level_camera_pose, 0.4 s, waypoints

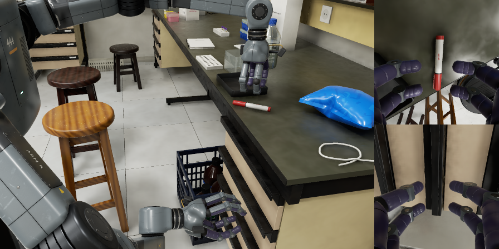R 159 708 701, 96 17 22, 15 -99 7, 44, tips 22 -31 176, 22 32 176, -22 32 176, -22 -32 176. L 236 402 989, 5 100 -3, -41 -1 -91, 46, tips 22 33 156, 22 -33 156, -22 -33 156, -22 33 156. Camera 830, 0 48 88, 100 -1 0
R540677425596517522515401507044t500500500i500500500m500500500r500500500 L559600497505600497459499409046t500500500i500500500m500500500r500500500

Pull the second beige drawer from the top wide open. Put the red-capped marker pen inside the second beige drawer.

R540680426597514520514401503045 L561602496506600497457500410046
